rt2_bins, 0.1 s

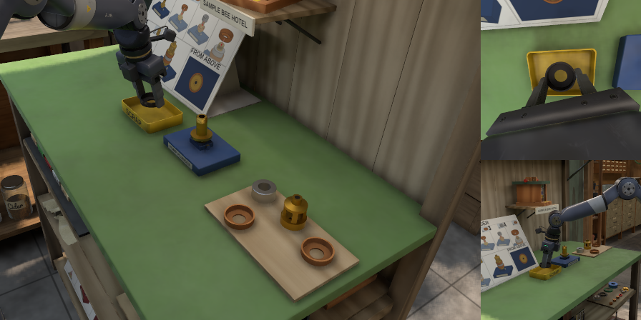R 694 239 917, 24 1 -97, 3 -100 -1, 55. Base. Camera 63 -524 1436, 65 49 -58, 64 -77 7

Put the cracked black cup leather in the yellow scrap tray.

0 129 127 119 128 128 128 150 128 128 128
